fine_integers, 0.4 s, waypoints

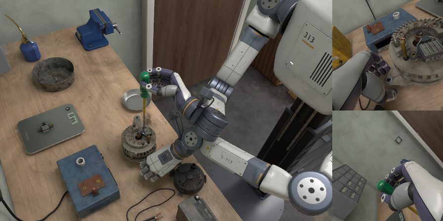R 555 -216 360, 76 -65 -3, -65 -76 9, 19, tips 16 33 123, 21 67 125, 4 67 124, -13 66 123, -28 64 109. L 579 -115 52, 0 -28 -96, -100 1 0, 44, tips 15 -17 124, 21 -76 125, 4 -76 125, -12 -76 122, -28 -79 109. Base. Camera 833 280 914, -38 -52 -77, -85 53 6
55536,-21567,35996,18384,-5932,17299,1903,1610,3298,12258,2106,6743,12518,408,6660,12446,-1315,6554,12260,-2784,6413,10932,57875,-11513,5188,20547,-20825,2914,4428,1518,-1701,12430,2070,-7645,12510,416,-7613,12500,-1241,-7648,12198,-2769,-7883,10915,0,0,0

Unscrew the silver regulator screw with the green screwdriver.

55426,-21500,35874,18951,-5123,17909,434,1628,5780,11173,2060,5261,12103,442,5790,12118,-1316,6103,12119,-2780,6412,10933,57868,-11514,5191,20547,-20826,2917,4378,1511,-1692,12428,2068,-7642,12508,413,-7681,12549,-1238,-7658,12196,-2760,-7916,10912,-6,0,1
